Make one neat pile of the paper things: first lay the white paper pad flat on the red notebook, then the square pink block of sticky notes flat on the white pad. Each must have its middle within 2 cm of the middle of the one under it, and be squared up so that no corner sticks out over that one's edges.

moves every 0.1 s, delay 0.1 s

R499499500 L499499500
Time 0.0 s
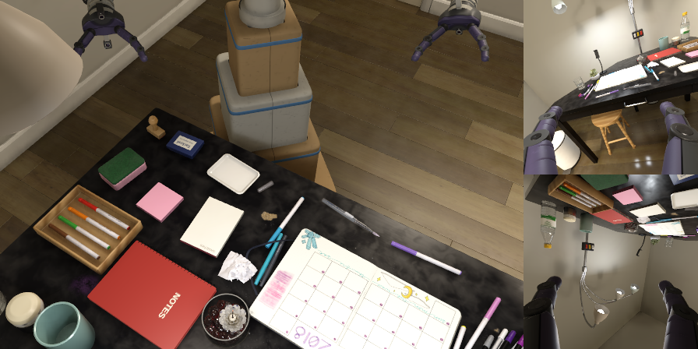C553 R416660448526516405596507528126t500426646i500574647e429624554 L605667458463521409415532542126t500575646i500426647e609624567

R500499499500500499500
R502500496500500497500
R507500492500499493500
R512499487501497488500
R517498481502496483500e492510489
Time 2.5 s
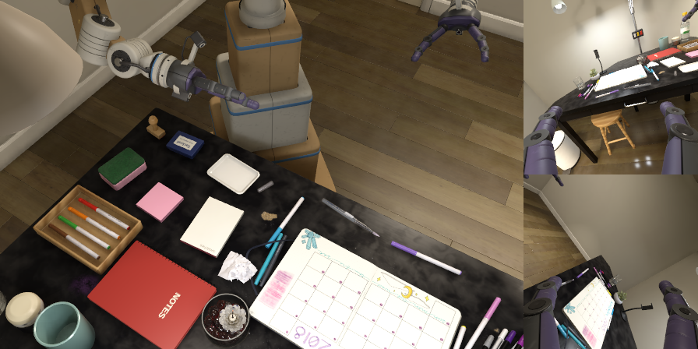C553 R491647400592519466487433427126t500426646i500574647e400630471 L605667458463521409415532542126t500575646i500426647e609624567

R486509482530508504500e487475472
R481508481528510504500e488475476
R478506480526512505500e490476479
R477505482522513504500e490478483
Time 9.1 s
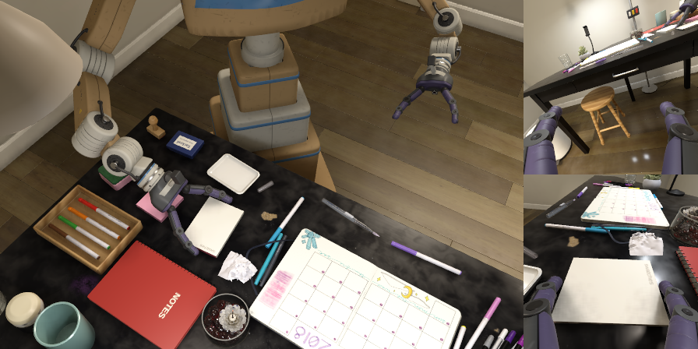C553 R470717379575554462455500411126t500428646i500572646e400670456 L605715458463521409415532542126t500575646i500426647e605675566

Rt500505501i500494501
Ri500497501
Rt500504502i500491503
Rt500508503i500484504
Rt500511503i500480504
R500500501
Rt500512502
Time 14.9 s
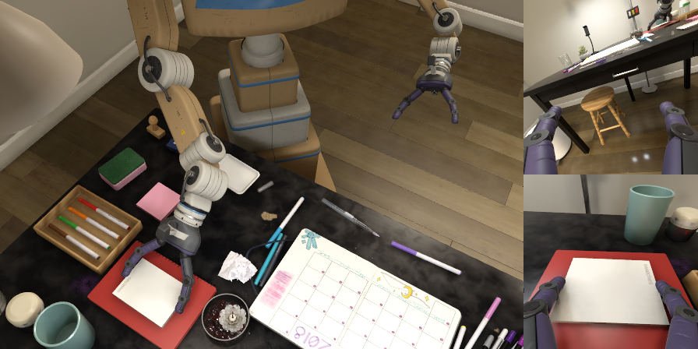C553 R444713340455554429416500554120t500431646i500568646e447662441 L605716458463521409415532542126t500575646i500426647e605675566

R499499502
hold
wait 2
R499499501t500506502i500491502
Rt500501500i500500501
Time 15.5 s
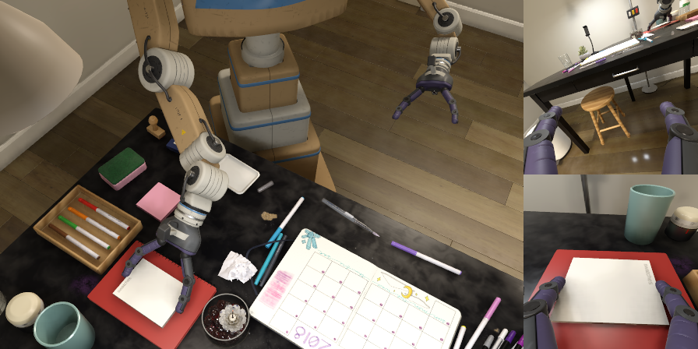C553 R445713340455554429416500554120t500431646i500568646e448662441 L605716458463521409415532542126t500575646i500426647e605675566

Rt500498500i500502500
R498498502t500496500i500504500
R498495502t500494500i500505500
R498491501
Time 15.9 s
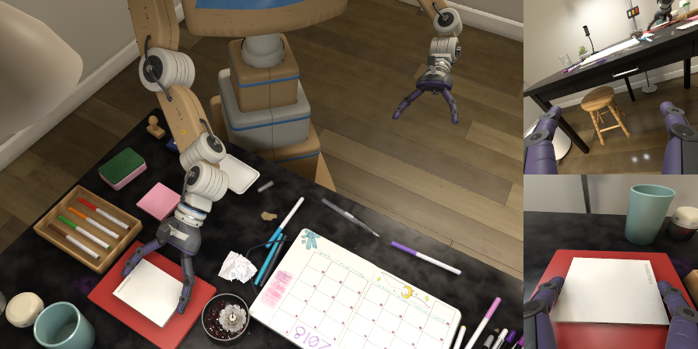C553 R445713340455554429415500553125t500429646i500571646e448662441 L605716458463521409415532542126t500575646i500426647e605675566

R499485501t500498500i500502500
R499481502e488500498
R499482502t500501500
R498485501i500499500
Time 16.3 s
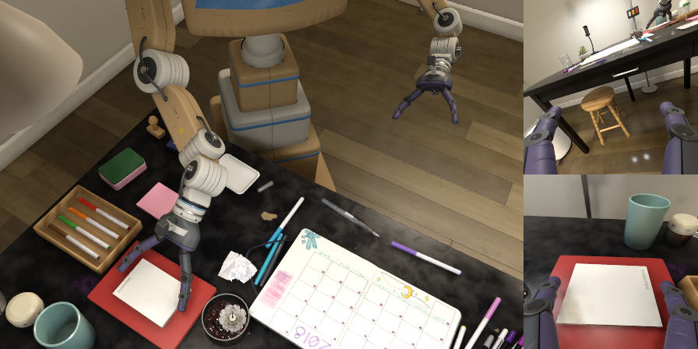C553 R445708340455554429415500553126t500425646i500575646e444662441 L605716458463521409415532542126t500575646i500426647e605675566

R498491501
hold
hold
hold
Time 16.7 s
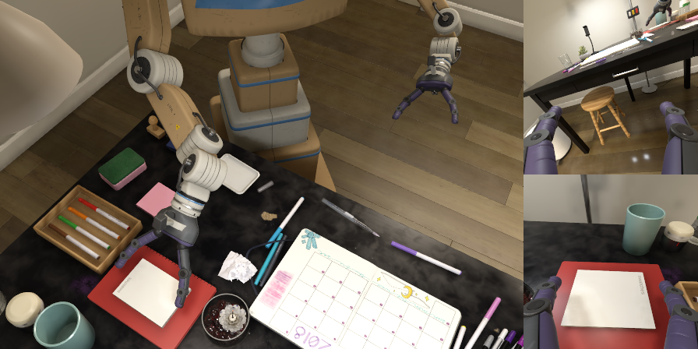C553 R444705340455554429416500553126t500426646i500574646e441662440 L605716458463521409415532542126t500575646i500426647e605675566

R499493507t500512500i500487500
R498487514501501499500
R496486527502501499500t500511500i500488500
R495488538502501499500t500508500i500489500
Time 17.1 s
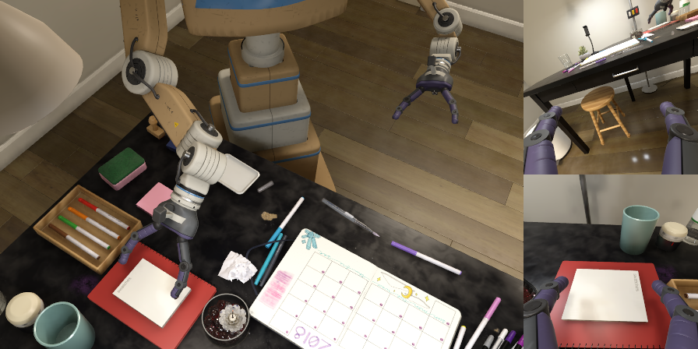C553 R444701346455555430416500554107t500437646i500561647e435665442 L605716458463521409415532542126t500575646i500426647e605675566

R495492547502502499500t500506500i500495500e463501502
R495495550503502498500t500506500i500495500e462489495
R495498551503502498500i500499500
R494500552503502499500t500498500i500493500
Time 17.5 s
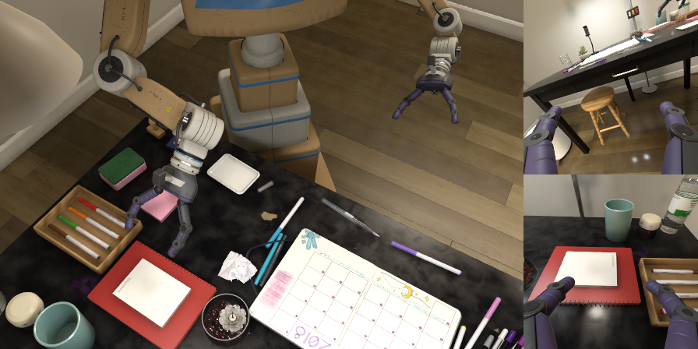C553 R443699366456558432416501554094t500445646i500555647e418661441 L605716458463521409415532542126t500575646i500426647e605675566

R493502553504502499500t500500499i500498500
R493504552504502499500t500499500
R494506547504503499500t500506500i500494500
R494507539504503499500t500503500i500501500
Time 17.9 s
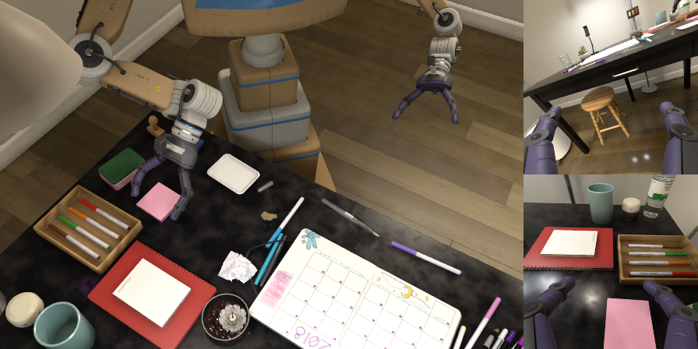C553 R441701388456562435417500556090t500445646i500551647e409649437 L605716458463521409415532542126t500575646i500426647e605675566

R496508526503502499500t500504500i500495500
R498509516502501499500t500499500i500503500
R499506507t500499500
R499501503
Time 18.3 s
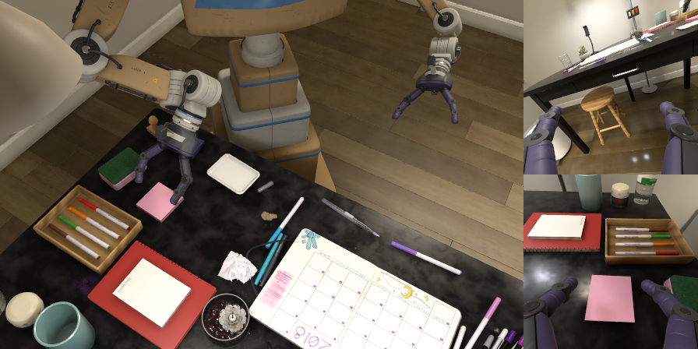C553 R441705395456564437418500557087t500447646i500551647e408649437 L605716458463521409415532542126t500575646i500426647e605675566

hold
hold
R499510501
R499522501
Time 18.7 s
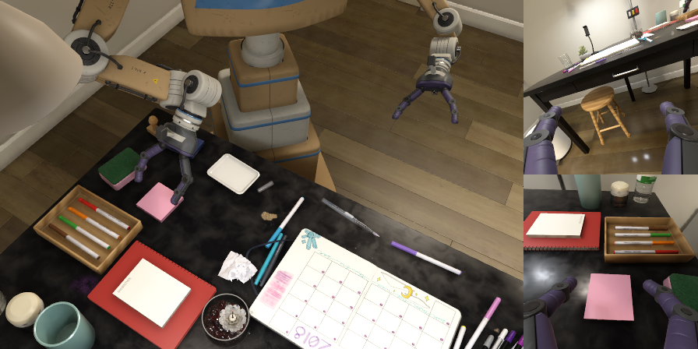C553 R441706395456564437418500557089t500447646i500552647e408650437 L605716458463521409415532542126t500575646i500426647e605675566

R500525501
R500521501
R499514502
R499508502
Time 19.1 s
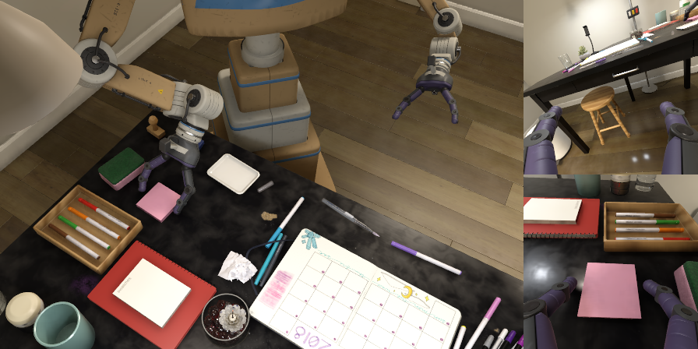C553 R440716395456564437418499557089t500447646i500552647e410656440 L605716458463521409415532542126t500575646i500426647e605675566

hold
R500501501
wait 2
R499500501t500507500i500494500
R499499501t500503500i500497500
Rt500507500i500491500
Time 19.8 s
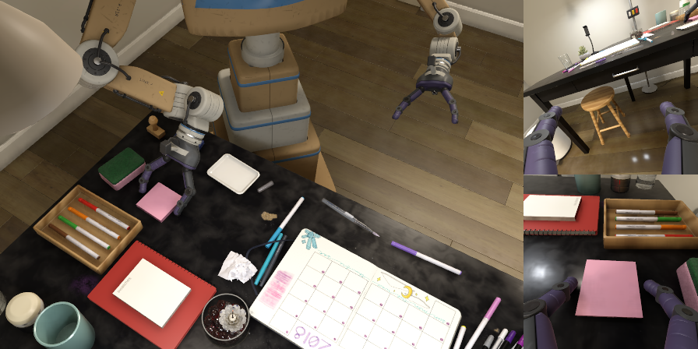C553 R441716395456564437418500557084t500450646i500551646e410657440 L605716458463521409415532542126t500575646i500426647e605675566

R499499501t500509500i500486500
Rt500511500i500484500
Rt500510500i500485500
Rt500510499i500486499
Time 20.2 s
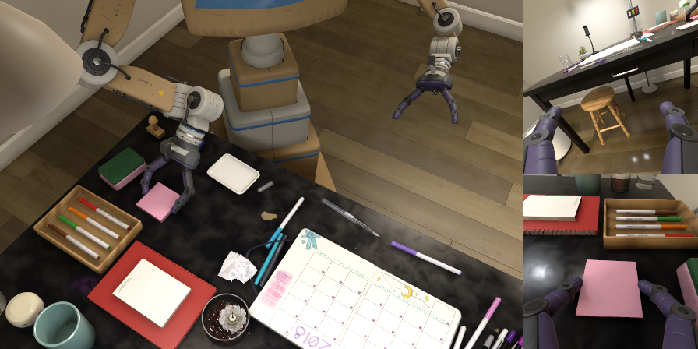C553 R441716395456564437418500557072t500455646i500543647e410657440 L605716458463521409415532542126t500575646i500426647e605675566

Rt500511499
Rt500512499i500484498
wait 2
R500494500
R500487499
R500477492
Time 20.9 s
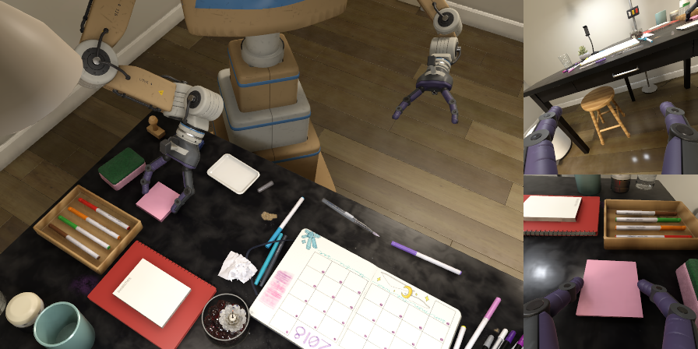C553 R441715395456564437418500557071t500456646i500543647e410656440 L605716458463521409415532542126t500575646i500426647e605675566

R500471484
R501470472
R503472461500499500500
R505478454
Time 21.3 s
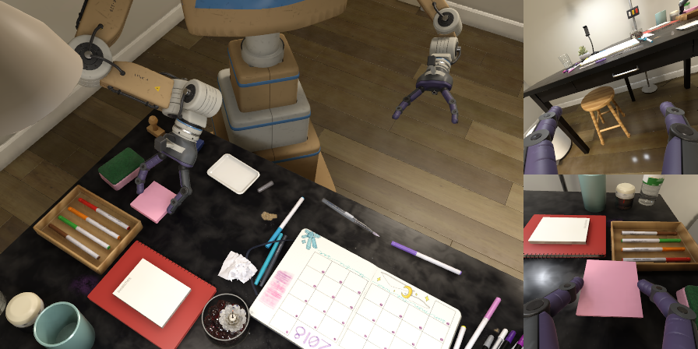C553 R441704386456564437418500557071t500456646i500543647e409653439 L605716458463521409415532542126t500575646i500426647e605675566

R505483450499498500500
R504489450
R502493450498498500500
R502498449
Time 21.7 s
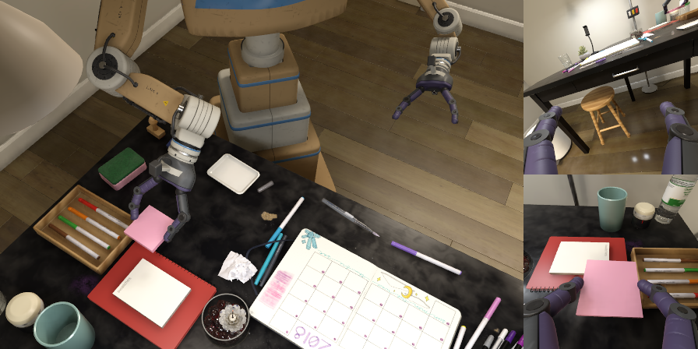C553 R443698365457565437417499556071t500456646i500543647e419662441 L605716458463521409415532542126t500575646i500426647e605675566

R502503451
R503509457499498501500
R504512466
R504512478498497499500
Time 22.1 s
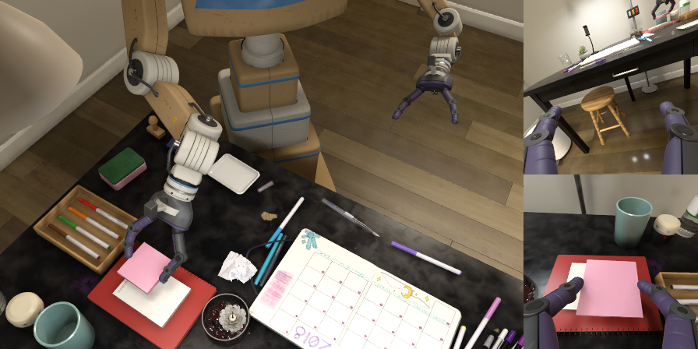C553 R444701343457565437416498555071t500456646i500543647e442662440 L605716458463521409415532542126t500575646i500426647e605675566

R503510489
R501506496
hold
hold
